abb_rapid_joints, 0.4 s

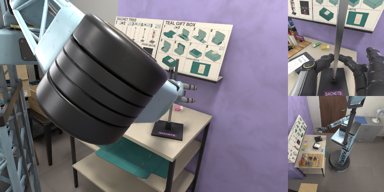R joints 82 102 57 128 -6 -5 -25, 612 53 230, 61 72 -33, 76 -64 3, 7, tips 0 -16 175, 30 100 175, 0 15 177, -30 100 175. Torso joints 724. Base. Camera 111 -693 552, 39 84 -37, 92 -39 7
MoveAbsJ [82.4,101.6,56.6,128.4,-5.5,-5.2,-25.5], vmax, fine, tool0;
g_MoveTo 7.2;
Set_thumb [0.0,-15.8,174.8];
Set_index [30.3,99.7,174.8];
Set_middle [0.0,14.7,177.5];
Set_ring [-30.3,99.6,174.8];
Set_torso [723.7];
Set_base [0.0,0.0,0.0];

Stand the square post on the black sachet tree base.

MoveAbsJ [82.5,102.6,55.9,127.6,-6.1,-4.7,-25.9], vmax, fine, tool0;
g_MoveTo 0.0;
Set_thumb [0.0,4.1,165.7];
Set_index [30.3,99.5,174.9];
Set_middle [0.0,-17.3,159.9];
Set_ring [-30.3,99.4,174.9];
